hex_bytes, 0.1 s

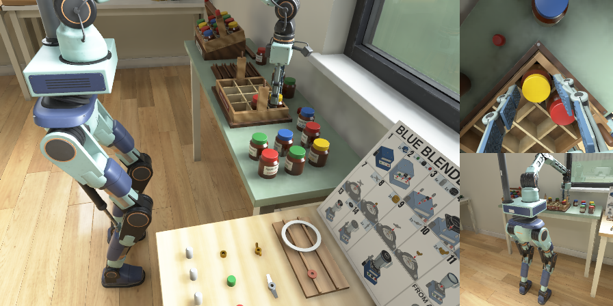R 183 509 1021, 1 100 0, -27 0 -96, 60. Base. Camera 1395, 3 60 80, 100 -4 0

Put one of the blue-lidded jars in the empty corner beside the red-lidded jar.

8057FF7E7800800800917800800800
